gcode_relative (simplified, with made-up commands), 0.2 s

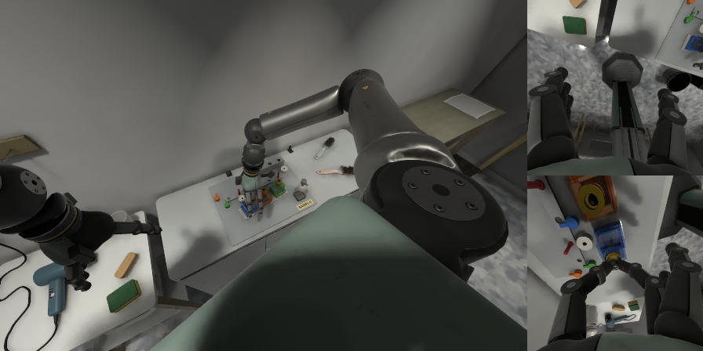R 453 -242 132, -3 20 -98, -97 23 8, 7, tips 0 -13 145, 23 78 145, 0 11 147, -23 77 145. L 391 123 381, 0 0 -100, 0 -100 0, 126, tips 0 76 145, 23 -74 147, 0 -74 147, -23 -74 147. Base. Head -39 53. Camera 112 -49 801, 46 -38 -80, -63 -78 0

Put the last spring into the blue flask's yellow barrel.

T1 G91 G1 X0.5 Y0.3 Z0.0 A0.1 B0.1 C0.0 S0.0
T2 G91 G1 X0.2 Y0.4 Z-0.1
